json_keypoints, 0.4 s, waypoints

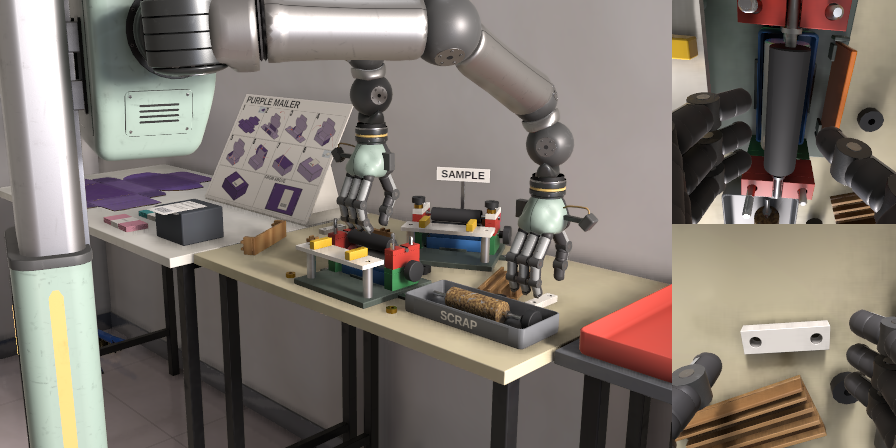R 670 -238 49, 0 0 -100, -95 -33 0, 82, tips 0 -51 145, 23 49 146, 0 49 147, -23 49 147. L 459 3 122, 0 -1 -100, 95 32 0, 42, tips 0 30 145, 23 -29 147, 0 -29 147, -23 -29 147. Base. Camera -175 -1300 485, 38 89 -25, 92 -40 -1
{"right": {"points": [669.4, -237.7, 168.7, 717.9, -221.1, 48.8, 621.6, -254.2, 48.6], "thumb": [0.0, -50.8, 145.2], "index": [23.0, 49.1, 146.4], "middle": [0.0, 48.8, 146.7], "ring": [-23.0, 48.7, 147.1]}, "left": {"points": [459.3, 4.5, 241.8, 488.6, 13.3, 121.7, 430.0, -6.3, 121.9], "thumb": [0.0, 30.5, 144.8], "index": [23.0, -29.2, 146.9], "middle": [0.0, -29.0, 146.8], "ring": [-23.0, -28.9, 146.6]}, "base": [0.0, 0.0, 0.000]}

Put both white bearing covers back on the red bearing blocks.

{"right": {"points": [669.2, -237.2, 169.2, 717.9, -220.6, 49.3, 621.1, -253.9, 49.0], "thumb": [0.0, -51.2, 145.1], "index": [23.0, 49.5, 146.4], "middle": [0.0, 49.1, 146.7], "ring": [-23.0, 49.1, 147.1]}, "left": {"points": [470.3, 54.3, 269.4, 511.5, 67.5, 149.4, 428.9, 40.8, 149.4], "thumb": [0.0, 44.8, 144.8], "index": [23.0, -42.4, 146.9], "middle": [0.0, -43.2, 146.8], "ring": [-23.0, -43.2, 146.6]}, "base": [-0.6, -0.2, 0.000]}
